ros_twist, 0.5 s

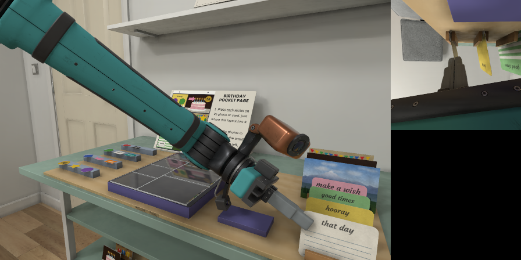R 381 -547 67, -34 -83 -43, 94 -27 -23, 0. Camera -8 -464 288, 95 26 -19, 26 -97 0

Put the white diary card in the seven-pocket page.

twist: {linear: {x: 0.040, y: 0.063, z: 0.103}, angular: {x: 0.12, y: 0.16, z: 0.07}}
gripper: {position: 0.000}
